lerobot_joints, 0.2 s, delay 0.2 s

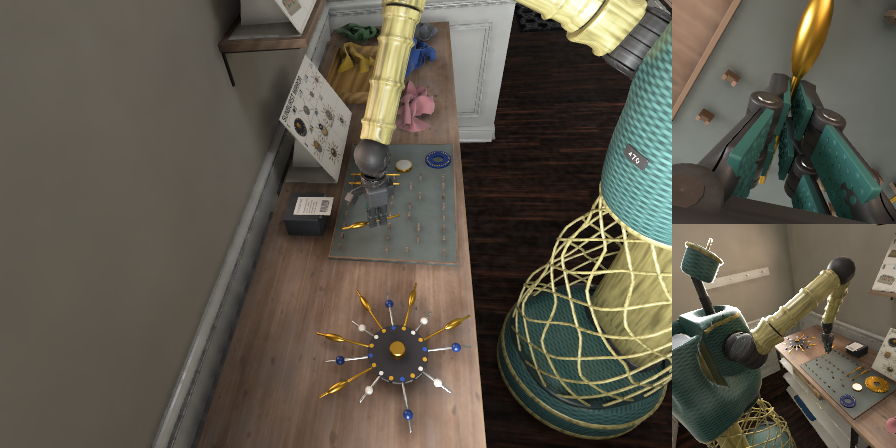R joints 124 25 21 108 -64 -37 50, 701 -231 96, 0 -1 -100, 0 -100 1, 4. Torso joints 720. Camera 869 555 966, -4 -68 -73, -97 20 -13
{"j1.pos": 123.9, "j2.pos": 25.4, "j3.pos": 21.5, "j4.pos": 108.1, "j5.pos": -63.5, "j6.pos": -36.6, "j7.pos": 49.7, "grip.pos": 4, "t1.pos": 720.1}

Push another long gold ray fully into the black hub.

{"j1.pos": 118.5, "j2.pos": 17.4, "j3.pos": 31.0, "j4.pos": 101.6, "j5.pos": -61.6, "j6.pos": -40.8, "j7.pos": 41.5, "grip.pos": 0, "t1.pos": 720.0}
